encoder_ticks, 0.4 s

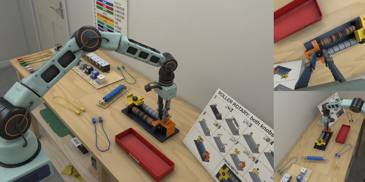R joints -11 59 -35 68 33 63 164, 653 -75 97, 0 0 -100, 16 99 0, 26. Torso joints 435. Base. Camera -72 -739 888, 54 63 -56, 77 -64 2
1919,2721,1653,2816,2428,2764,3918,26,435,0,0,2048

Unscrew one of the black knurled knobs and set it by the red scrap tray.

1925,2717,1667,2816,2414,2760,3856,0,436,0,0,2048
